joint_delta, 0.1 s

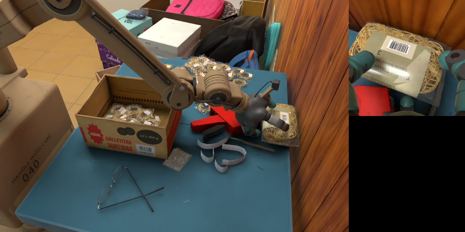R joints -15 67 140 6 38 113, 820 230 61, 74 27 -62, 0 -92 -39, 90, tips 0 -55 120, 48 28 120, -48 28 120. Torso joints 18. Camera 703 -405 630, -20 71 -68, 97 25 -2

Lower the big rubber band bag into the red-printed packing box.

R499518479499501502501t500500500i501500500m499500500
